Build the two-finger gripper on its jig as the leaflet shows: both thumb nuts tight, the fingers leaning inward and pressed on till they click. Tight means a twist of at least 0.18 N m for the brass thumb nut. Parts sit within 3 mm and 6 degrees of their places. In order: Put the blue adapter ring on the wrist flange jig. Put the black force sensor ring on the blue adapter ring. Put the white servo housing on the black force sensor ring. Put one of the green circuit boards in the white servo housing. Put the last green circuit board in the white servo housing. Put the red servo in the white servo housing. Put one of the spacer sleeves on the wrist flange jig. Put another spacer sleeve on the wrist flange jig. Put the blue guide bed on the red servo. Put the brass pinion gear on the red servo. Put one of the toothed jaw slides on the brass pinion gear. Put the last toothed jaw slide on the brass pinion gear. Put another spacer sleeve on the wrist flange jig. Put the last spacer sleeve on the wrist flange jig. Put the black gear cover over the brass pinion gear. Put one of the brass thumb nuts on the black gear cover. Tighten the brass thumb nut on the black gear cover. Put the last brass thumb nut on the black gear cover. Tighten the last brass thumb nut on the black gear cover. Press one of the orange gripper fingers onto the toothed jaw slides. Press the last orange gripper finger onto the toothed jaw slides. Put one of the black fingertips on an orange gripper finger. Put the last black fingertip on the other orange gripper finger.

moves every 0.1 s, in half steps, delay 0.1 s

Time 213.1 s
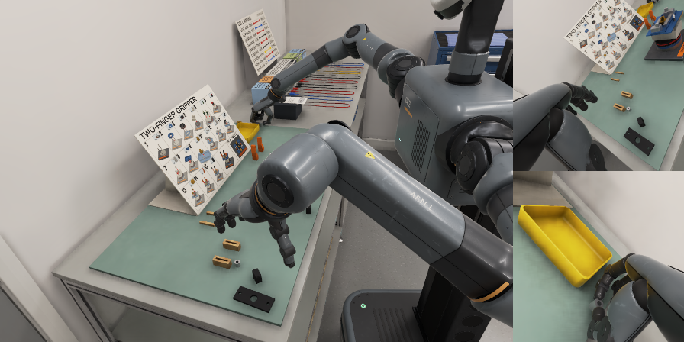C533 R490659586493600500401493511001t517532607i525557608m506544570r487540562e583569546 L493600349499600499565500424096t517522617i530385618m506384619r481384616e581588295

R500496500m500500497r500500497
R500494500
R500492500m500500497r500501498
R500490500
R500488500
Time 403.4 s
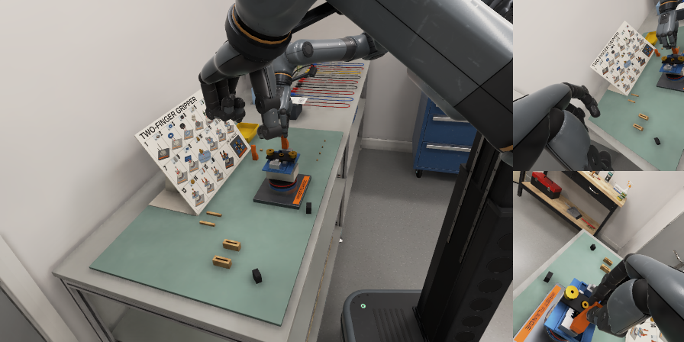C533 R510612470502600495465496407002t517536623i524554625m506554624r486543556e593570538 L493547350500600500565500424032t517487609i527421610m506456575r487460567e576546298

R500508500
hold
R500506500
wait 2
R500502500
R500500500
R500496500
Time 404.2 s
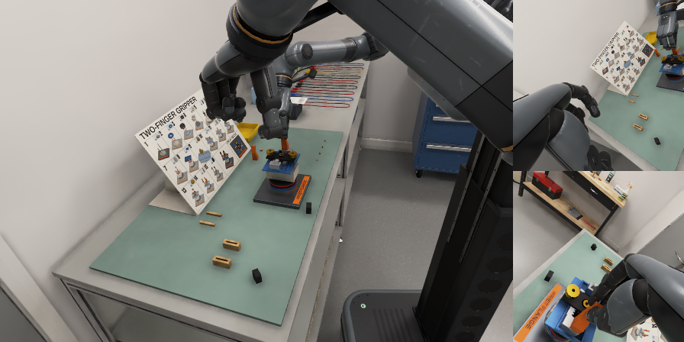C533 R510612470502600495465496406002t517536623i524554625m506554624r486543556e593571538 L493547350499600500565501424032t517487609i527421610m506456575r487460567e576546298

R500494500
hold
hold
hold
R500504500
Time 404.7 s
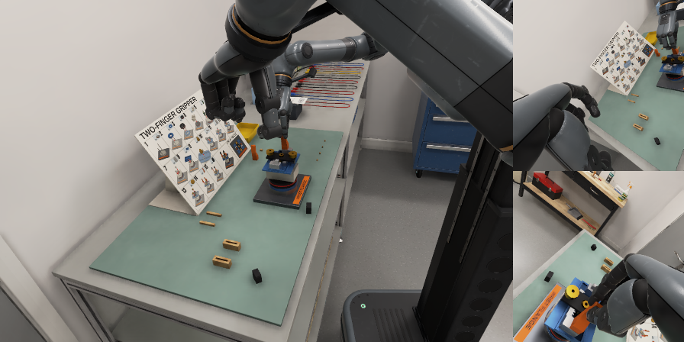C533 R510612470502600495465496406002t517536623i524554625m506554624r486543556e593570538 L493547350500600500565500424032t517487609i527421610m506456575r487460567e576546298

R500508500
hold
R502504501t503522491i499485493m500492496
Rt501508498i500495498m500497499
Rt500499500i500501500m500501500
Rt500499500i500501500m500501500
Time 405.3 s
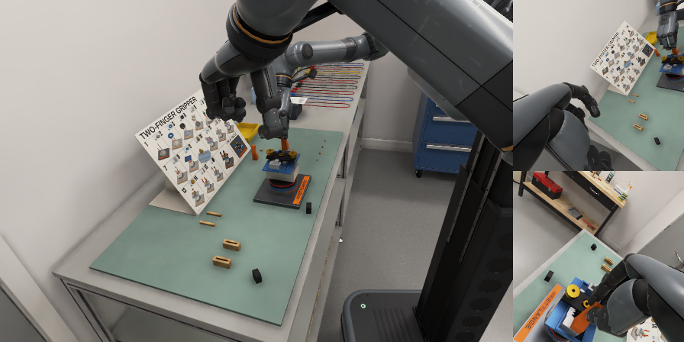C533 R510612469502600495465496406003t517535623i524554625m506554625r486543556e593571538 L493547349499600500565501424032t517487609i527421610m506456575r487460567e576546298

Rt500499500i500502500m500502500
Rt500498500i500502500m500502500
Rt500496500i501506500m500506500r500499502
Rt500496500i501506500r500499505
R500500500t500499500r500499505
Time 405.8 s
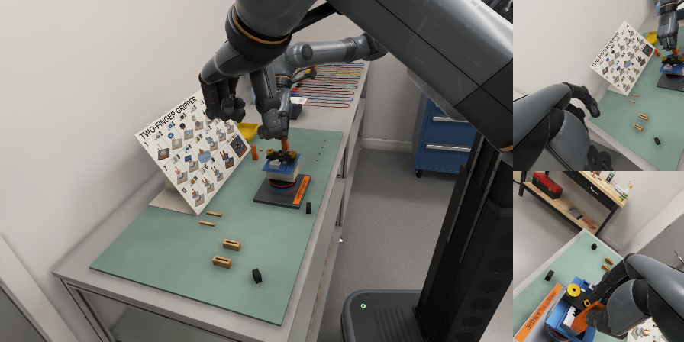C533 R510613470502600495465496406010t517532623i524558625m506558625r486543557e593571538 L493547350500600500565500424032t517487609i527421610m506456575r487460567e576546298

Rt500501500r500499505
R500496500r500499505
R500474500i500500499r500499504
R498454504t500498500i500502499m500503500r500499503
R486456524t500497500i500504500m500504500
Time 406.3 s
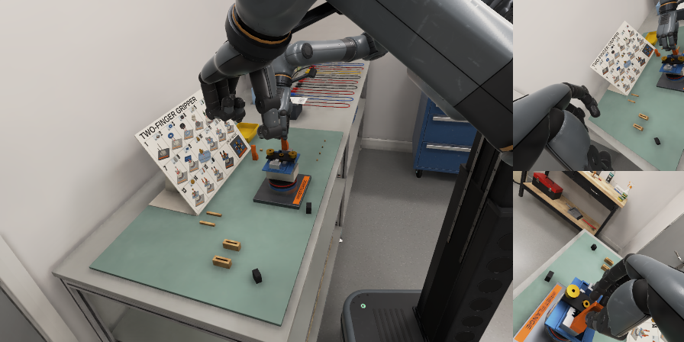C533 R510610470502600495465496406015t517531623i525563625m506562625r487541565e593570538 L493547350500600500565500424032t517487609i527421610m506456575r487460567e576546298

R471472546t500497500
R460510565499500502500m500502500
R454544576
R452560577501500503500
R452562577
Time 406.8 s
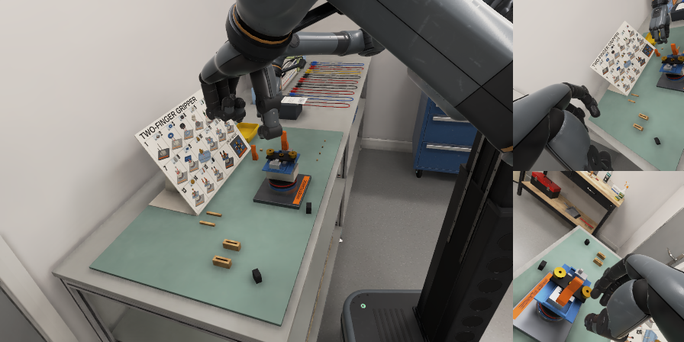C533 R502609483501600494465495406022t517528623i525566625m506566625r487540567e591568539 L493547350499600500565501424032t517487609i527421610m506456575r487460567e576546298

R454562576
R455560574501500503500
R457556570503500504500
R461552566
R468540551
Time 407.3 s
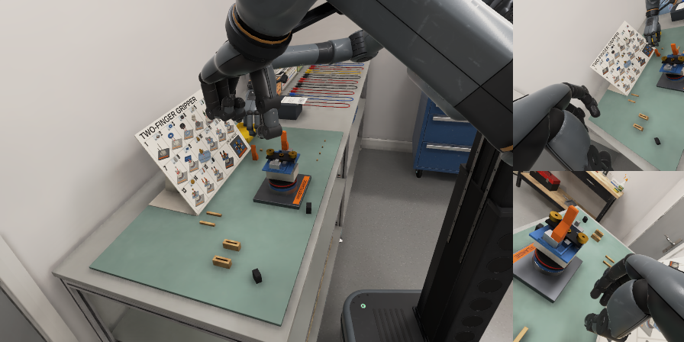C533 R489625503499600495465495406022t517528623i525566625m506566625r487540567e582571535 L493547350499600500565501424032t517487609i527421610m506456575r487460567e576546298

R478528536501500503500
R489514519
hold
hold
hold
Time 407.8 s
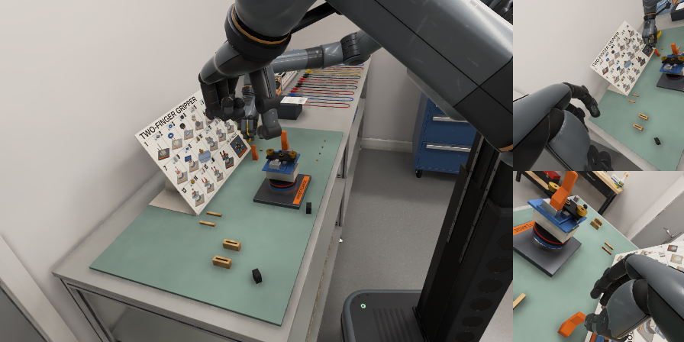C533 R483632512498600495465495406022t517528623i525566625m506566625r487540567e576572532 L493547350500600500565500424032t517487609i527421610m506456575r487460567e576546298

R500518500
R499536502
R499544502
R500542500
R500538500
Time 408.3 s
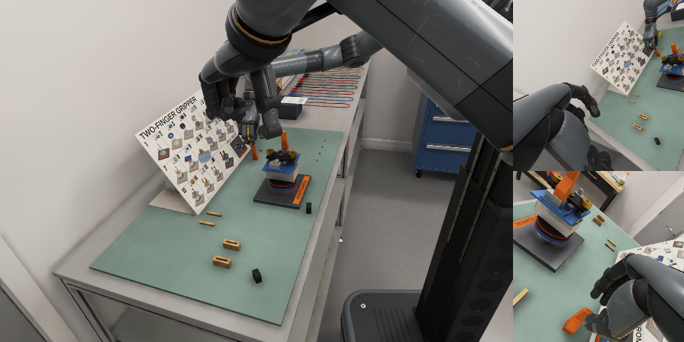C533 R483639512498600495465495406022t517528623i525566625m506566625r487540567e575574529 L493547350500600500565500424032t517487609i527421610m506456575r487460567e576546298

R503530499
R502516501
hold
R500500500
Rt500502500i500497500m500497500
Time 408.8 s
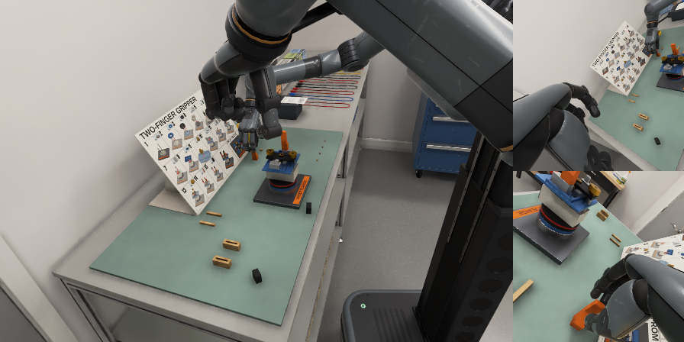C533 R483645512498600495465495406022t517528623i525566625m506566625r487540567e574575528 L493547350500600500565500424032t517487609i527421610m506456575r487460567e576546298

Rt500504500i499494500m500495500
Rt500504500m500495500
Rt500504500i499494500m500495500
Rt500503500i499494500m500495500
R500500500500498500500t500503501i499494500m500495500
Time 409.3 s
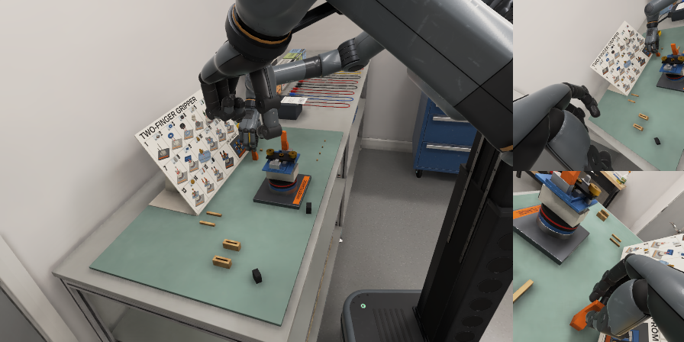C533 R483645512498600496465495406009t517533623i524558625m506559625r487540567e574575528 L493547350500600500565500424032t517487609i527421610m506456575r487460567e576546298

Rt500503501i499493500m500495500
Rt500502500i500498499m500494500
Rt500507498i500495498m500497499
Rt502520492i499490495m500493495r500500498
Rt504530486i499484493m500489492r500500497
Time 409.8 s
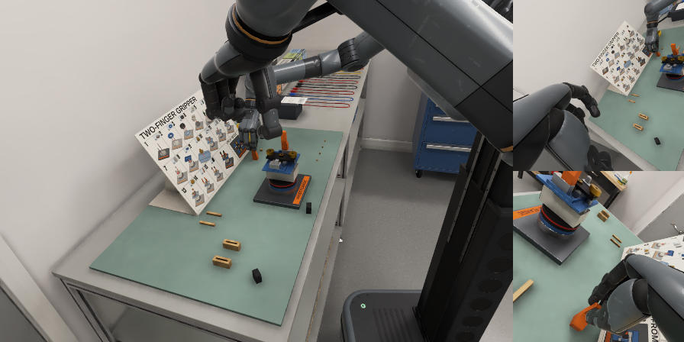C533 R483645512498600496466495406003t517535624i524555625m506555625r487540566e574575527 L493547350500600500565501424032t517487609i527421610m506456575r487460567e576546298

Rt504532485i499483492m500486492r500500497
R500498500t504529486r500500497
R500488500i499483492r500500497
R500476500t503523490i499486494m500489494r500500497
R500464500t503520492i499487495m500490495r500500497
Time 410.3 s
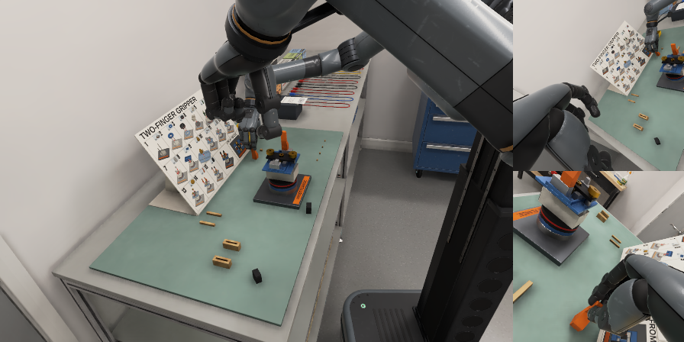C533 R483642512498600496466495406001t517537623i524554625m506554624r487540561e574575528 L493547350500600500565500424032t517487609i527421610m506456575r487460567e576546298

R500458500r500500497
R500460500m500491495
R500468500
Rr500501499
R500496500
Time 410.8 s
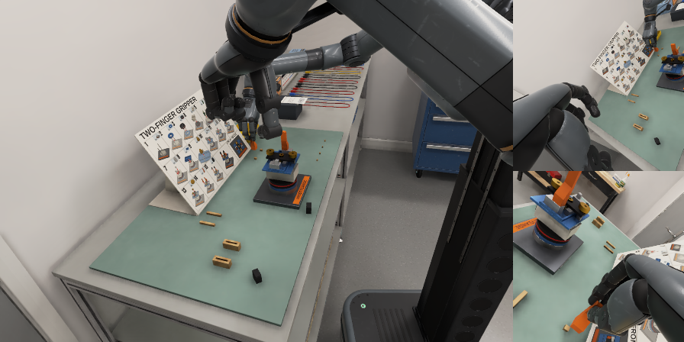C533 R483633512498600496466495406002t517536623i524555625m506554624r487540558e576572531 L493547350500600500565501424032t517487609i527421610m506456575r487460567e576546298

hold
Rr500501499
Re498492504
Re497474516
Re491456527
R500500500t504522491i499484493m500490495r500501500e489448528
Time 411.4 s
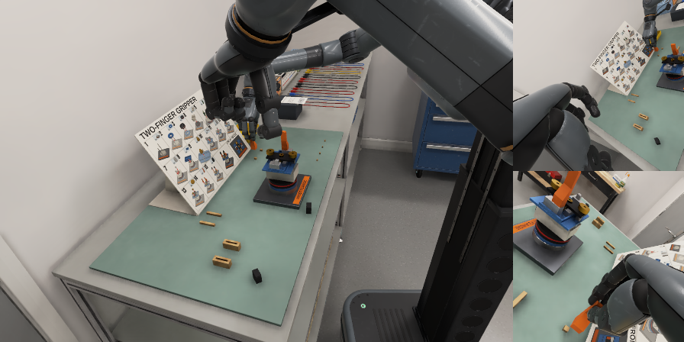C533 R483634512498600496466495406002t517536623i524555625m506554624r487542557e575567534 L493547350499600500565501424032t517487609i527421610m506456575r487460567e576546298

Re486446524
Rt504521492i499485494m500491496e484448519
Rt504522491m500491495e482450514
Rt503521492e481452511
Re479452507
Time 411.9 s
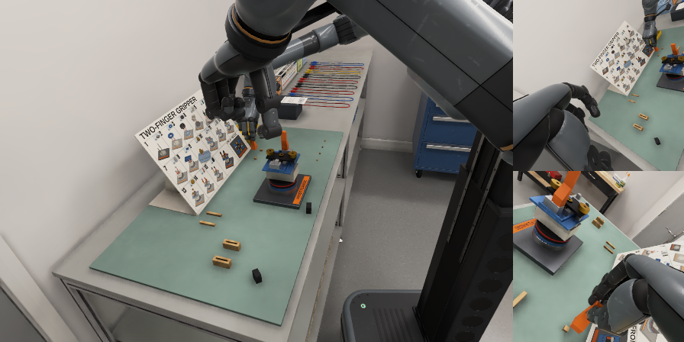C533 R483634512498600496466495406002t517536623i524555625m506554624r486543557e570553539 L493547350499600500565501424032t517487609i527421610m506456575r487460567e576546298

R501498498m500492496e476456504
Re478458500
Re477460498
Re478460496
R502500501e472464493
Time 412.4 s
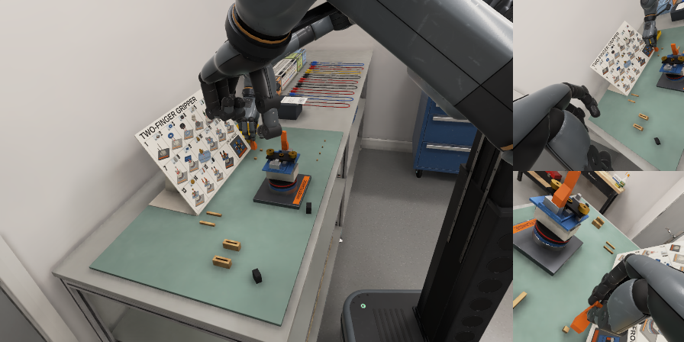C533 R483633512498600496465495406002t517536623i524555625m506554624r486543557e566543539 L493547350499600500565500424032t517487609i527421610m506456575r487460567e576546298

Re478466491
hold
hold
hold
hold
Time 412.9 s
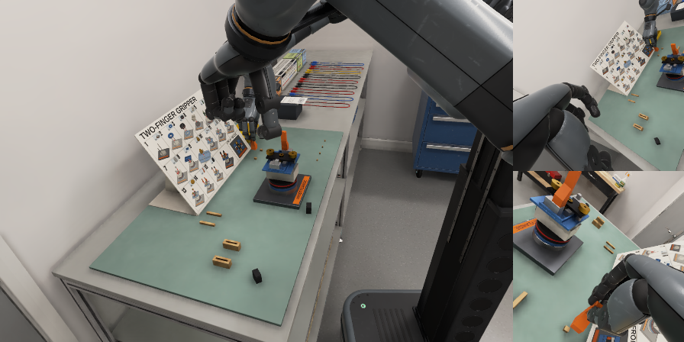C533 R483633512498600496465495406002t517536623i524555625m506554624r486543557e562537538 L493547350500600500565500424032t517487609i527421610m506456575r487460567e576546298

R501494485500488500500
R500488469500476500500
R499484462500462500500
R500482458501448498500e462506473
R500480453499440497500t504523490i499484493e453506464
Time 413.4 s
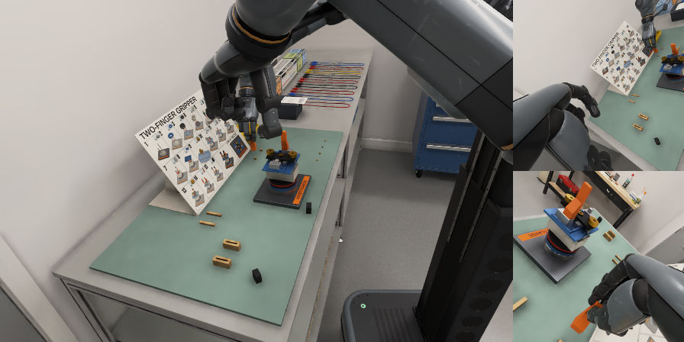C533 R483631506499600495487495401002t517536623i524555625m506554624r486543557e559538536 L493547350499600500565500424032t517487609i527421610m506456575r487460567e576546298

R499480451499436497500t505526489i499483492m500490495e449510458
R501480452501434498500t505529487i498481491m500488494e453508455
R502480450501434498500t505530486m500488493e455506451
R502480450501436498500e456506450
R500480449501436498500e457504446
